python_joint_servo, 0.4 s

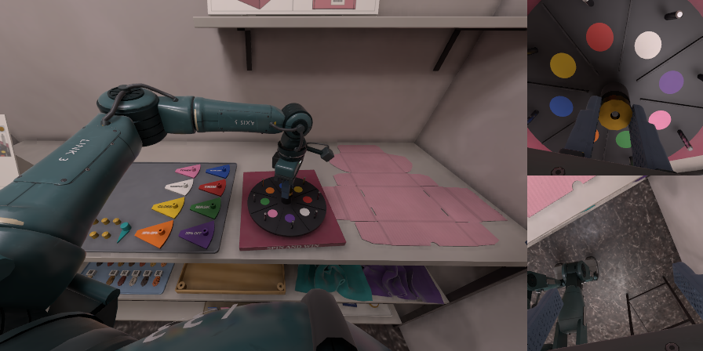R joints -6 108 18 114 -69 93 -152, 352 -398 1052, 0 0 -100, 0 -100 0, 110. L joints 99 21 -100 88 -81 83 148, 482 56 937, 0 -1 -100, -99 13 0, 29. Torso joints 361. Base. Head 16 40. Camera 111 23 1299, 74 21 -64, 27 -96 0
right.servo_j([-0.098, 1.893, 0.306, 1.982, -1.196, 1.620, -2.655])
right.gripper.move(0.110)
left.servo_j([1.724, 0.367, -1.752, 1.542, -1.418, 1.442, 2.589])
left.gripper.move(0.029)
torso.move(0.361)
base.move(0.000, 0.000, 0.000)
head.move(0.275, 0.698)

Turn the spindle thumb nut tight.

left.servo_j([1.707, 0.368, -1.728, 1.538, -1.432, 1.462, 2.141])
left.gripper.move(0.000)
